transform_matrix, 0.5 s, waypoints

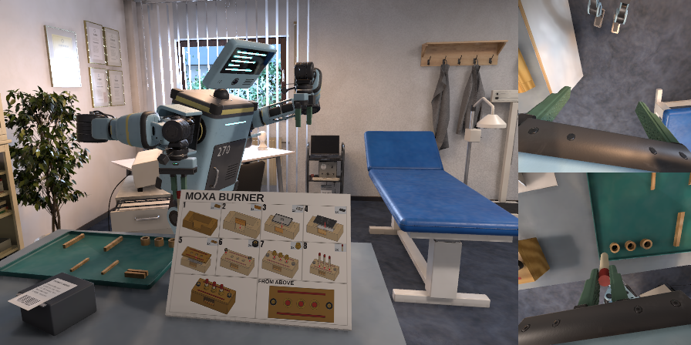R 225 -501 183, -1 -1 -100, -92 -39 1, 17. L 428 60 374, 0 0 -100, 0 100 0, 110. Base. Camera 1009 -1420 512, -46 86 -21, 88 47 -1
right matrix: 0.395 -0.919 -0.009 0.225 -0.919 -0.395 -0.006 -0.501 0.002 0.010 -1.000 0.183; gripper: 0.017
left matrix: -1.000 0.000 0.001 0.428 0.000 1.000 -0.001 0.060 -0.001 -0.001 -1.000 0.374; gripper: 0.110
base: 0.000 0.000 0.000

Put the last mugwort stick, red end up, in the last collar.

right matrix: 0.395 -0.919 -0.007 0.413 -0.919 -0.395 -0.006 -0.442 0.003 0.008 -1.000 0.222; gripper: 0.011
left matrix: -1.000 0.000 -0.001 0.428 0.000 1.000 -0.001 0.060 0.001 -0.001 -1.000 0.373
